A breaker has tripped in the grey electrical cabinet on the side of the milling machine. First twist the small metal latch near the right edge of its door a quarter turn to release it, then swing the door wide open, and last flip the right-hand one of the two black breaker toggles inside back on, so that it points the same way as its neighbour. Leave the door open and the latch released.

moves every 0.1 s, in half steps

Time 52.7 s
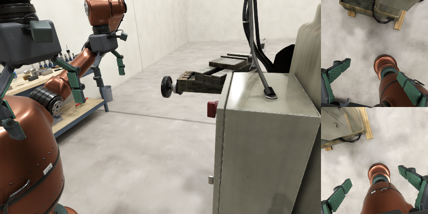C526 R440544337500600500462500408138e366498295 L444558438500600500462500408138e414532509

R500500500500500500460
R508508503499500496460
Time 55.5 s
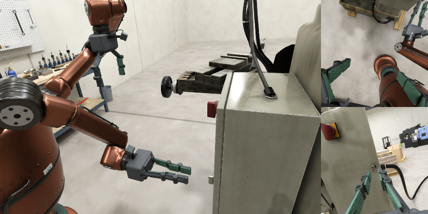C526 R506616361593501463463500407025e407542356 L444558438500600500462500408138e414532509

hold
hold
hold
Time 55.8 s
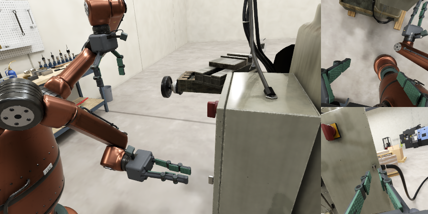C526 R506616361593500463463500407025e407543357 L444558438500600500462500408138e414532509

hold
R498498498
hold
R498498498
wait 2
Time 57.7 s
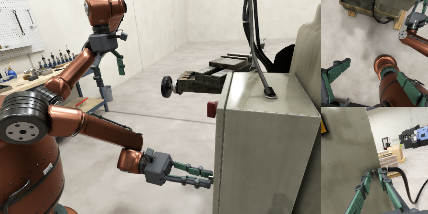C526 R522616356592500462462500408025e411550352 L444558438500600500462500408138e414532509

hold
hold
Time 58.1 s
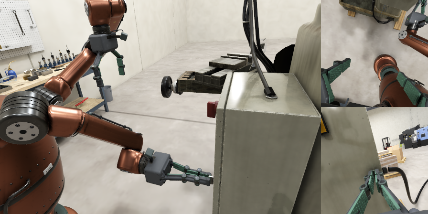C526 R522616356592500462462500408006e411550352 L444558438500600500462500408138e414532509

hold
hold
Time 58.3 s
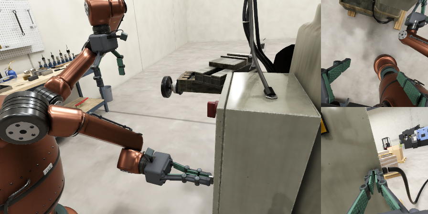C526 R522616356592500462462500408006e411550352 L444558438500600500462500408138e414532509

hold
R498498498519500493500
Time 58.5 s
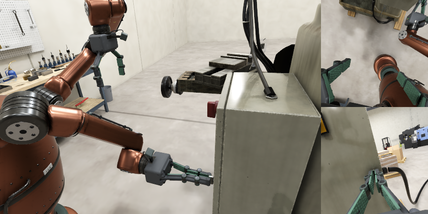C526 R522616356592500462462500408006e411550352 L444558438500600500462500408138e414532509

R498498498554500480500
R498498498590500465500
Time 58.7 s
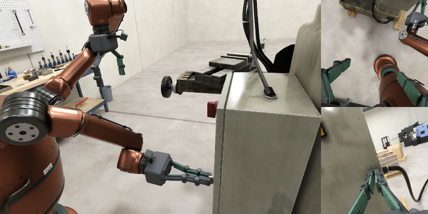C526 R522616356592500462462512408006e411550351 L444558438500600500462500408138e414532509

R498498500612500456500
R498498500620500451500
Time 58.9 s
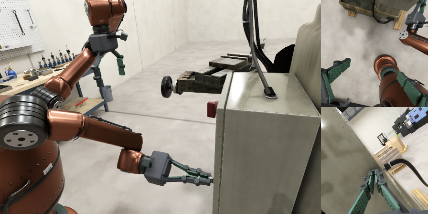C526 R522616356592500462465537414006e413551346 L444558438500600500462500408138e414532509

R498498500623500449500
R500498500625500449500
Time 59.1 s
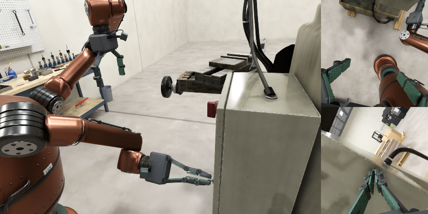C526 R522616355592500461476577441006e414553341 L444558438500600500462500408138e414532509

R500498500625500449500e509518465
R500498500601500458500
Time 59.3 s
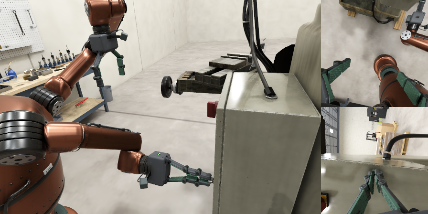C526 R522616355592500461489596475006e415555336 L444558438500600500462500408138e414532509

R500496500560500474500e500500498
hold
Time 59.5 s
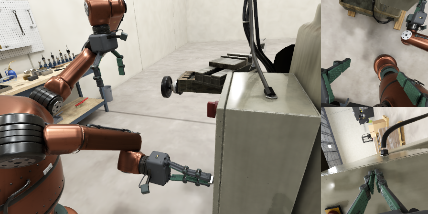C526 R522616355592500461499600499006e415556335 L444558438500600500462500408138e414532509

hold
hold
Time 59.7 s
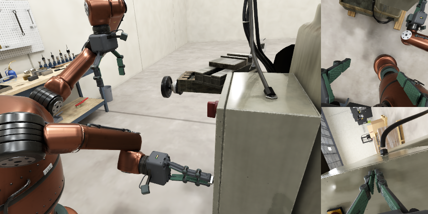C526 R522616355592500461500600501006e415555336 L444558438500600500462500408138e414532509

R491496505500500498500
R480498511
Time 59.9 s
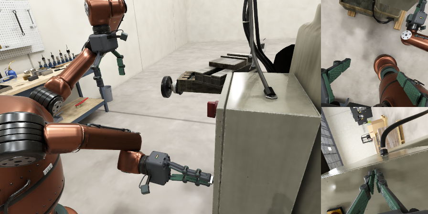C526 R522616355592500461500600500006e415555336 L444558438500600500462500408138e414532509

R463498521498498500500
R443498532
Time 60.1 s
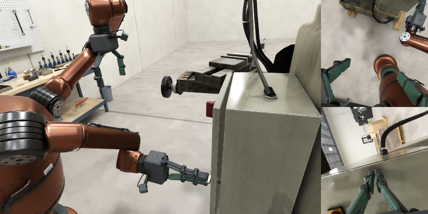C526 R518616357592500461500600500006e415555337 L444558438500600500462500408138e414532509

R426498548
R421498557500496500500 L498500500
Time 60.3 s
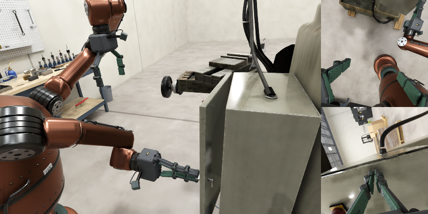C526 R514616360592500461500600500006e414553338 L444558438500600500462500408138e414532509

R419498569
R418498577500494498500
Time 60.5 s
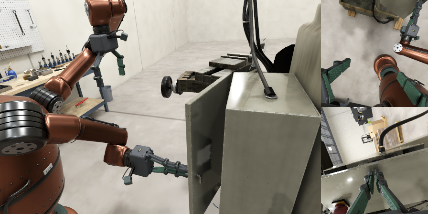C526 R505616367592500461500600500006e414551341 L444558438500600500462500408138e414532509

R423498584e484486554
R431498587500494500500e479484576
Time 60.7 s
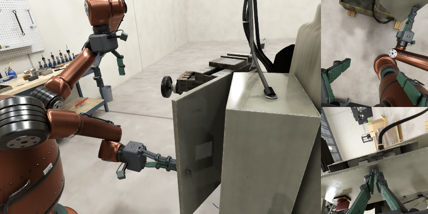C526 R498616374592500462500600500006e413550346 L444558438500600500462500408138e414532509

R438498592500494500500e474486583
R444498595
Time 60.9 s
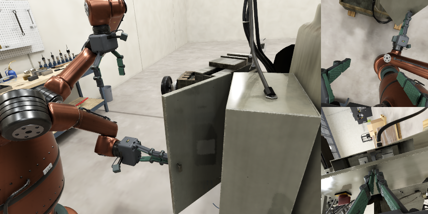C526 R493616383593500463500600500006e410549354 L444558438500600500462500408138e414532509

R455498584
R468498570
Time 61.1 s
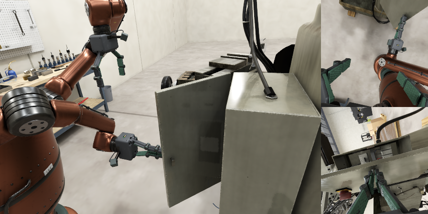C526 R489616391593500463500600500006e408550360 L444558439500600500462500408138e414533509

R479498549500496500500
R485498534
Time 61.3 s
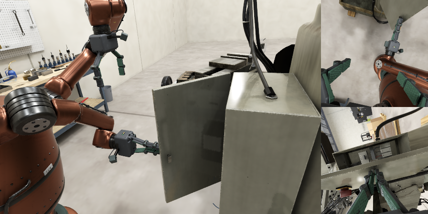C526 R488616394593500463500600500006e408551363 L444558438500600500462500408138e414533509

R491498519
hold
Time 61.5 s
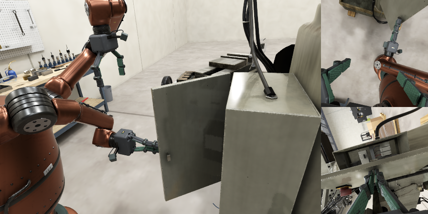C526 R487616396593500464500600500006e407551364 L444558438500600500462500408138e414533509

R496498501
hold
hold
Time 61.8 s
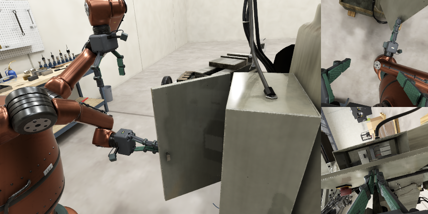C526 R487616397593500464500600500006e407551364 L444558438500600500462500408138e414533509

R496498497500498500519
hold
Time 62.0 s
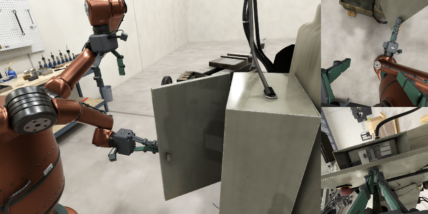C526 R487616397593500464500600500007e407551364 L444558438500600500462500408138e414533509

hold
hold
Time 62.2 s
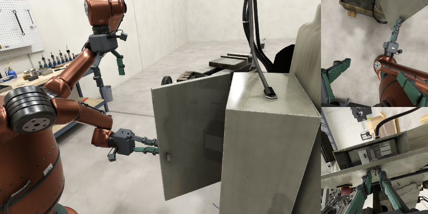C526 R487616397594500465500600500025e407551364 L444558438500600500462500408138e414533509

hold
hold
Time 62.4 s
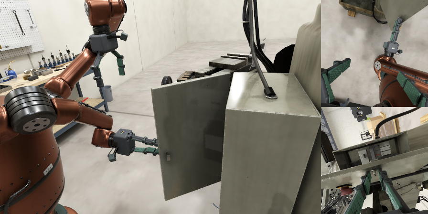C526 R487616397594500465500600500025e407551364 L444558438500600500462500408138e414533509

R486500496
R463500489
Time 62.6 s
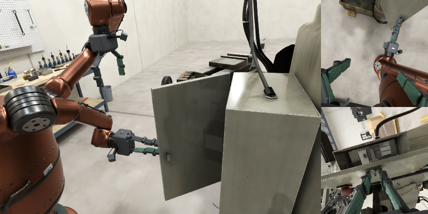C526 R486616396594500465500600500025e407551364 L444558438500600500462500408138e414533509

R443492477
R430480466e482448499
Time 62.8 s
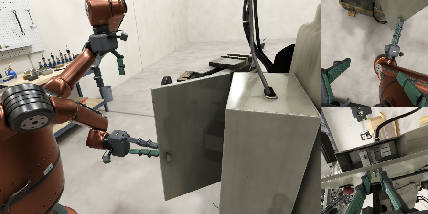C526 R482616395594501465499600500025e407549363 L444558438500600500462500408138e414533509

R445466448500500498475e477432493
R474454426e482430473
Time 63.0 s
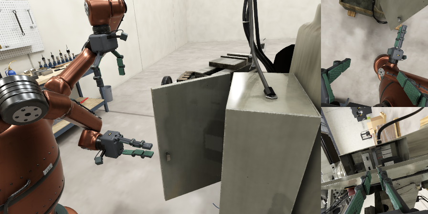C526 R475612390594500466500600500024e405543363 L444558438500600500462500408138e414532509

R516452417
R554454421
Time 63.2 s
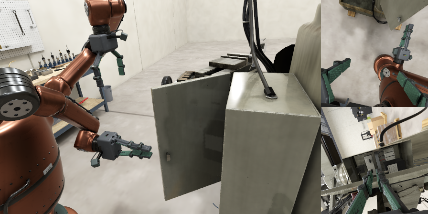C526 R477608382594500466500600500010e404537359 L444558438500600500462500408138e414533509

R570466450
R567478487
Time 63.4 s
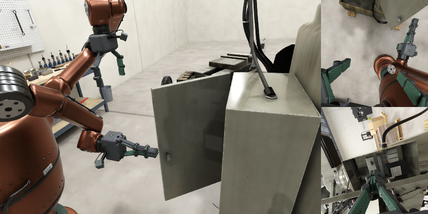C526 R484605378594500465500600500000e404534353 L444558438500600500462500408138e414533509

R543490526
R517496553500498500500
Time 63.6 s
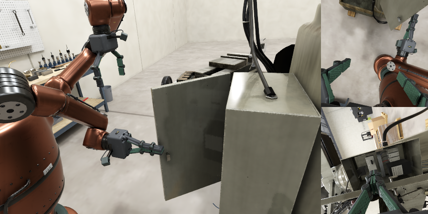C526 R488604380594500465500600500000e405535353 L444558438500600500462500408138e414533509

R494498570500496500500
R480498582500492500500
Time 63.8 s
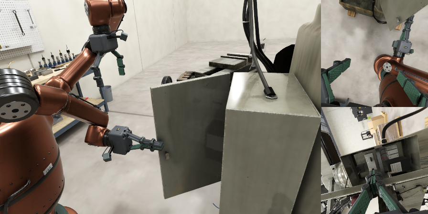C526 R487604387594500466500600500000e404537357 L444558438500600500462500408138e414533509

R479498592500492500500
R480500594500490500500
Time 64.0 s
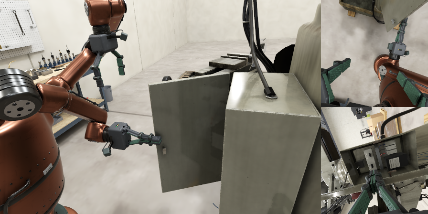C526 R485604395595500468500600500000e403538361 L444558438500600500462500408138e414532509

R488500595500490500500
R492500594500490500500
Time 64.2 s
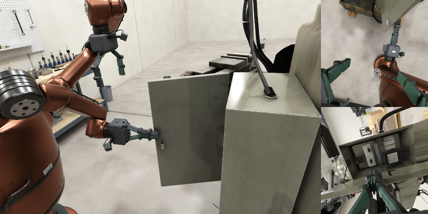C526 R484604404596500471500600500000e402539365 L444558438500600500462500408138e414532509

R498500595500492500500
R504500596500492500500
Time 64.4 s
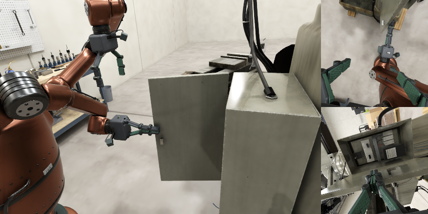C526 R484604412596500473500600500000e401542370 L444558438500600500462500408138e414532509

R509500590500490500500
R513498581500490500500
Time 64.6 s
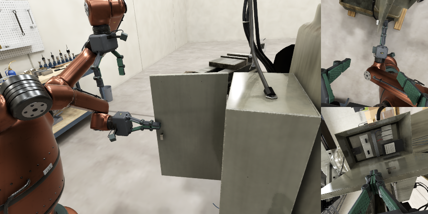C526 R485604420597500475500600500000e400545374 L444558439500600500462500408138e414532509

R512498568500492500500
R514498557500492498500
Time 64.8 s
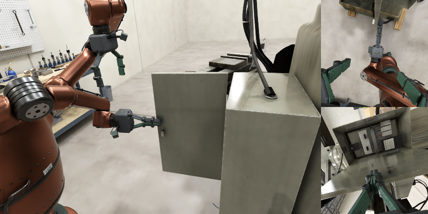C526 R486604426597500477500600500000e399548378 L444558438500600500462500408138e414532509

R511500546
R511500536500494500500
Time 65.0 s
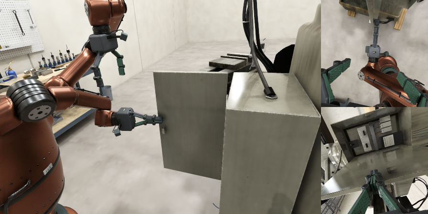C526 R487604430598500479500600500000e398550380 L444558438500600500462500408138e414532509

R507498523
R504498511
